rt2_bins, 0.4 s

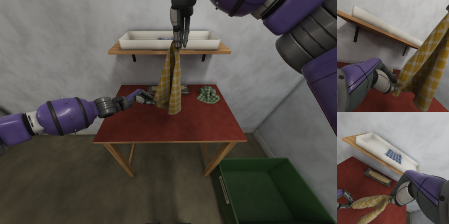R 547 -30 469, -5 0 -100, 99 -11 -5, 0, tips 12 39 125, 17 51 125, 3 50 126, -13 47 122. L 543 77 207, 10 -84 -53, -98 1 -20, 0, tips 14 -40 125, 22 -52 126, 3 -49 126, -12 -47 122. Base. Head 0 46. Camera 102 0 582, 70 0 -72, 0 -100 0

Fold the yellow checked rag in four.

0 128 128 128 128 128 128 255 128 128 128 128 128 128 128 128 128 128 128 128 128 128 128 128 128 128 255 128 128 128 128 128 128 128 128 128 128 128 128 128 128 128 128 128
